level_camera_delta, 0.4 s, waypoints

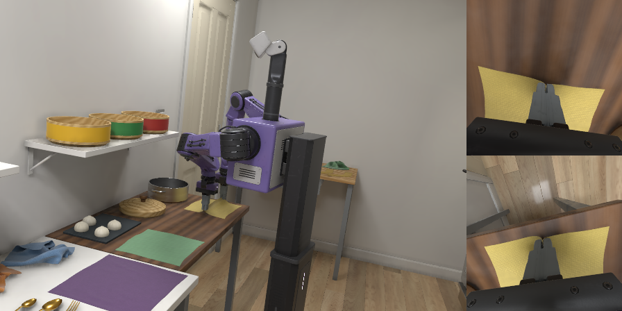R 17 625 2194, 0 100 1, 94 0 -35, 2. L -63 626 1983, 0 100 0, -94 0 35, 2. Base. Camera 1457, 2 18 98, 99 -11 0

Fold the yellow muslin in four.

R490449495500499500499 L491448494500499500499
